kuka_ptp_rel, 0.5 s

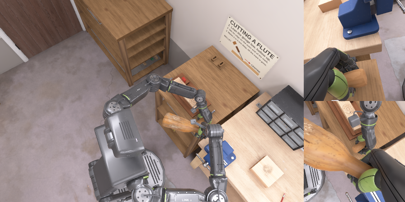R joints 88 27 -76 97 92 -87 29, 433 -35 1071, -40 -14 -90, 64 66 -39, 0, tips 15 47 121, 22 48 125, 5 43 122, -13 47 122, -27 47 109. L joints 71 27 -81 67 101 -59 -22, 537 62 892, -30 -6 -95, -50 86 10, 29, tips -6 -22 121, 21 -65 125, 5 -68 125, -11 -71 122, -27 -69 109. Torso joints 463. Base. Camera 95 -264 2278, 14 39 -91, 93 -38 -2

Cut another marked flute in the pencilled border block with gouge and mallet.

L: PTP_REL {A1 -0.11, A2 0.09, A3 0.14, A4 -0.35, A5 0.15, A6 -0.14, A7 -0.51}
L: GRIP(14.4)
